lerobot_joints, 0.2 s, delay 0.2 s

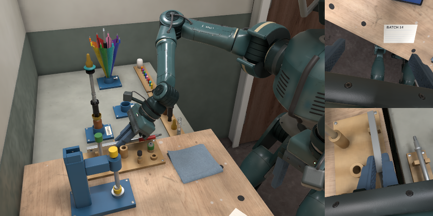R joints 106 54 -124 113 -140 62 -85, 553 -291 841, 68 -20 -70, -27 -96 1, 12. L joints 126 46 -107 98 -64 97 -130, 443 224 1030, 0 0 -100, 0 -100 0, 110. Torso joints 288. Base. Camera 824 343 1440, -46 -68 -57, -83 55 1
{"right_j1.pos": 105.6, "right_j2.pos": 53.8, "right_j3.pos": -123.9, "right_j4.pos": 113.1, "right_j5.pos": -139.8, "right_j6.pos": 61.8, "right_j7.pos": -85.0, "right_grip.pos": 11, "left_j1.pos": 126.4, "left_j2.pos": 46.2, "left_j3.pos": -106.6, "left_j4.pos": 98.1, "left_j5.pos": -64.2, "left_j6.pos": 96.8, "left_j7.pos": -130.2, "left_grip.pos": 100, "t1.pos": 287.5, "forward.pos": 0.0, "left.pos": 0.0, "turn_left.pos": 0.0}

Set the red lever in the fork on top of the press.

{"right_j1.pos": 107.8, "right_j2.pos": 54.5, "right_j3.pos": -123.0, "right_j4.pos": 113.9, "right_j5.pos": -137.1, "right_j6.pos": 62.8, "right_j7.pos": -87.0, "right_grip.pos": 0, "left_j1.pos": 126.4, "left_j2.pos": 46.3, "left_j3.pos": -106.6, "left_j4.pos": 98.2, "left_j5.pos": -64.2, "left_j6.pos": 96.8, "left_j7.pos": -130.2, "left_grip.pos": 100, "t1.pos": 287.6, "forward.pos": 0.0, "left.pos": 0.0, "turn_left.pos": 0.0}
